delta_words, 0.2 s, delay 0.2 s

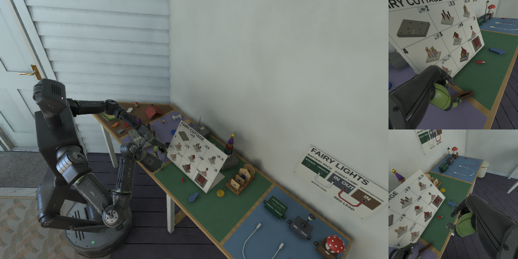R -114 981 738, 20 79 58, 80 21 -57, 8, tips 15 30 125, 16 63 125, 6 44 74, -10 40 66, -22 39 60. L -139 1233 965, 11 87 -48, -97 -1 -23, 19, tips 15 -23 124, 15 -71 126, 6 -44 74, -10 -41 66, -21 -39 59. Base. Camera 2102, 5 70 71, 100 -7 0

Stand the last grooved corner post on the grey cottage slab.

R right 0 close 1t500500500i500500500m500500500r500500500l500500500 L left 26 down 10 away 35 tipnear 14 tipright 3 open 1t500500500i500501500m500500500r500500500l500500500 B500500500
